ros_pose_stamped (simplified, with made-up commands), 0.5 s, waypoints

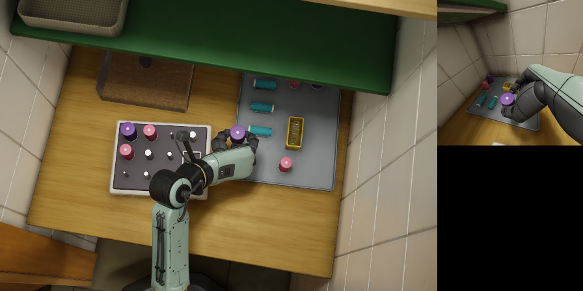R 587 164 1002, 63 32 -71, 46 -89 0, 16, tips 19 31 149, 21 79 150, 8 54 75, -13 52 68. Base. Camera 261 -8 2273, 21 15 -97, 57 -82 0
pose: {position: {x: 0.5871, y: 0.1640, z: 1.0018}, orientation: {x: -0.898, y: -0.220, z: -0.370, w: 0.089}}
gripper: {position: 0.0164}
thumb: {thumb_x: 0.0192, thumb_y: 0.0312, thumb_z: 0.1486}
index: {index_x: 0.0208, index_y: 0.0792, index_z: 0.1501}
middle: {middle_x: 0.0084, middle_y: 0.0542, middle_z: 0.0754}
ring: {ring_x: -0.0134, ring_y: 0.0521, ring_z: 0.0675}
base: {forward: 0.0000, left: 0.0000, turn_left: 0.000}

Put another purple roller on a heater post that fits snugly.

pose: {position: {x: 0.5070, y: 0.2505, z: 1.0097}, orientation: {x: -0.842, y: -0.383, z: -0.347, w: 0.157}}
gripper: {position: 0.0008}
thumb: {thumb_x: 0.0222, thumb_y: 0.0492, thumb_z: 0.1436}
index: {index_x: 0.0230, index_y: 0.0624, index_z: 0.1454}
middle: {middle_x: 0.0084, middle_y: 0.0534, middle_z: 0.0759}
ring: {ring_x: -0.0134, ring_y: 0.0522, ring_z: 0.0676}
